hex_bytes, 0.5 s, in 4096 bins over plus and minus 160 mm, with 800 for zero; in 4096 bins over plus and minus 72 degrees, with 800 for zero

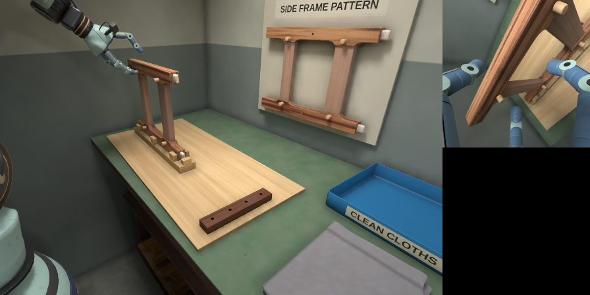R -308 119 885, 60 67 44, -54 74 -39, 88, tips 0 -52 146, 45 26 147, -45 26 147. Base. Camera 467, 0 45 89, 100 1 0

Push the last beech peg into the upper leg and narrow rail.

7328766758037FA7FE60F800800800800800800800800800800800800
